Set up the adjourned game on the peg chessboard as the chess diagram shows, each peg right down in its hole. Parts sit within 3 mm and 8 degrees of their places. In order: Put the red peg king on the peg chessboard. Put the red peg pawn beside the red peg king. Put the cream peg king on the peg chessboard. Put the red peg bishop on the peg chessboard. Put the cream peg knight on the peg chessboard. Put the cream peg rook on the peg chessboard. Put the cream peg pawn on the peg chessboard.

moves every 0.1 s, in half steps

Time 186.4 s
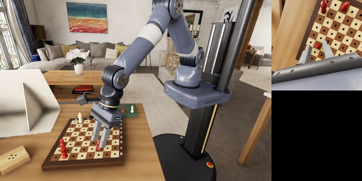C522 R471584339475594475430500571036e530471398

R510458525500506500500
R518474545500512500500
R524488565500518500500
R530496583501524502500
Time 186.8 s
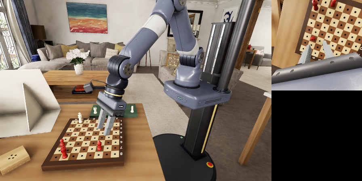C522 R475577348473594478436500577036e534463404

R535496595501528502500
R540496601500528500500
R541494603500528500500
R539494604500530500500
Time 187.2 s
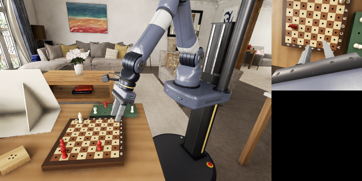C522 R483576369469594483453500588036e539453412

R541492606502532499500
R542492604502532499500
R543492602502530499500
R536494594500528500500
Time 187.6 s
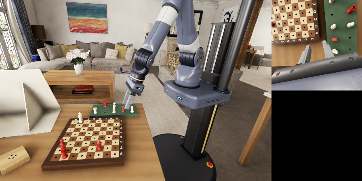C522 R492575391466594491475500597036e545446422

R531500580501522502500
R525510560503516500500
R516522539502512499500
R509526521
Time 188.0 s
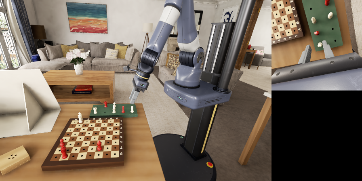C522 R498577404465594496488500599036e546444426

R506520511500502500500
R501512504
hold
R500500500
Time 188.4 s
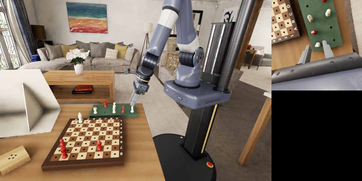C522 R498580405465594496489500599036e543446424

hold
hold
R501506502
R500516500
R500530500
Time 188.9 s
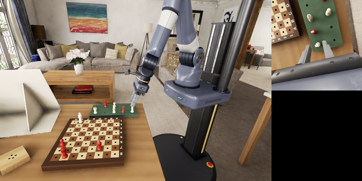C522 R498582405465594496489500599036e542447423

R500538500498500501500
R500532500
R500522500498500501490
R501510502
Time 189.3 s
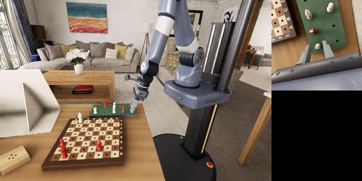C522 R498589405465594496489500599034e536452420

R501506502
hold
hold
hold
